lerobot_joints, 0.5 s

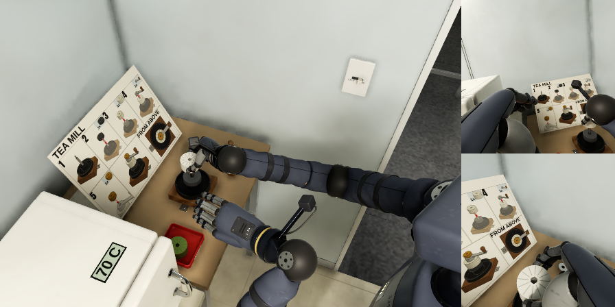R joints 49 19 -39 83 1 -84 105, 724 -184 154, 53 28 -80, 47 -88 0, 49, tips 15 15 124, 24 79 125, 7 78 125, -10 43 56, -22 42 51. L joints 52 11 -50 136 -1 -108 77, 481 -6 333, 52 -42 -74, -85 -26 -45, 96, tips 15 12 123, 21 -106 124, 4 -106 125, -13 -107 122, -28 -104 102. Torso joints 691. Camera 211 401 1109, 35 -54 -77, -84 -54 0
{"right_j1.pos": 49.5, "right_j2.pos": 18.6, "right_j3.pos": -39.4, "right_j4.pos": 83.4, "right_j5.pos": 1.4, "right_j6.pos": -84.3, "right_j7.pos": 105.3, "right_grip.pos": 51, "right_thumb_x.pos": 15.2, "right_thumb_y.pos": 15.0, "right_thumb_z.pos": 124.1, "right_index_x.pos": 24.2, "right_index_y.pos": 78.8, "right_index_z.pos": 125.1, "right_middle_x.pos": 6.6, "right_middle_y.pos": 78.4, "right_middle_z.pos": 125.1, "right_ring_x.pos": -10.0, "right_ring_y.pos": 43.4, "right_ring_z.pos": 55.6, "right_little_x.pos": -21.8, "right_little_y.pos": 41.6, "right_little_z.pos": 50.5, "left_j1.pos": 51.6, "left_j2.pos": 10.7, "left_j3.pos": -49.5, "left_j4.pos": 136.4, "left_j5.pos": -1.3, "left_j6.pos": -107.9, "left_j7.pos": 77.0, "left_grip.pos": 100, "left_thumb_x.pos": 15.1, "left_thumb_y.pos": 12.0, "left_thumb_z.pos": 123.1, "left_index_x.pos": 21.1, "left_index_y.pos": -105.7, "left_index_z.pos": 124.2, "left_middle_x.pos": 4.0, "left_middle_y.pos": -106.2, "left_middle_z.pos": 125.3, "left_ring_x.pos": -12.5, "left_ring_y.pos": -106.9, "left_ring_z.pos": 121.5, "left_little_x.pos": -28.1, "left_little_y.pos": -104.4, "left_little_z.pos": 102.2, "t1.pos": 691.1}

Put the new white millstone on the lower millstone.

{"right_j1.pos": 46.4, "right_j2.pos": 18.2, "right_j3.pos": -40.0, "right_j4.pos": 81.0, "right_j5.pos": -0.8, "right_j6.pos": -79.9, "right_j7.pos": 107.1, "right_grip.pos": 35, "right_thumb_x.pos": 17.6, "right_thumb_y.pos": 38.0, "right_thumb_z.pos": 119.3, "right_index_x.pos": 22.8, "right_index_y.pos": 65.8, "right_index_z.pos": 123.1, "right_middle_x.pos": 6.3, "right_middle_y.pos": 67.4, "right_middle_z.pos": 122.7, "right_ring_x.pos": -10.1, "right_ring_y.pos": 43.7, "right_ring_z.pos": 55.3, "right_little_x.pos": -21.4, "right_little_y.pos": 41.6, "right_little_z.pos": 50.5, "left_j1.pos": 51.6, "left_j2.pos": 10.7, "left_j3.pos": -49.5, "left_j4.pos": 136.4, "left_j5.pos": -1.3, "left_j6.pos": -107.9, "left_j7.pos": 77.0, "left_grip.pos": 100, "left_thumb_x.pos": 15.0, "left_thumb_y.pos": 12.0, "left_thumb_z.pos": 123.1, "left_index_x.pos": 21.1, "left_index_y.pos": -105.6, "left_index_z.pos": 124.2, "left_middle_x.pos": 4.0, "left_middle_y.pos": -106.2, "left_middle_z.pos": 125.3, "left_ring_x.pos": -12.6, "left_ring_y.pos": -106.9, "left_ring_z.pos": 121.5, "left_little_x.pos": -28.2, "left_little_y.pos": -104.4, "left_little_z.pos": 102.2, "t1.pos": 691.2}
